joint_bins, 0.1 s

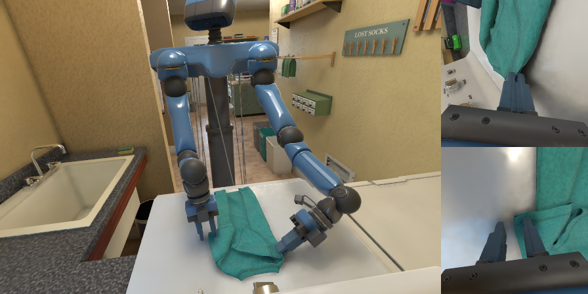R joints -8 31 87 4 -110 5, 618 -127 960, 11 8 -99, -8 99 8, 30. L joints 4 51 34 55 -85 -7, 718 80 967, 9 -82 -57, 1 57 -82, 3. Torso joints 695. Base. Camera 1113 -103 1478, -91 7 -40, 11 99 -7

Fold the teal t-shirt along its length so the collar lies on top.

128 128 127 128 129 128 81 128 128 127 128 128 128 1 128 128 128 128
